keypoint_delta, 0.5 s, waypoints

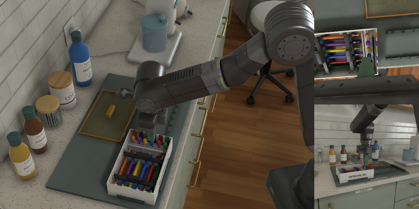R -16 918 797, 0 100 0, 26 0 96, 0. Base. Camera 1007, 0 70 71, 100 0 0

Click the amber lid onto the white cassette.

R499509500500501499500501499
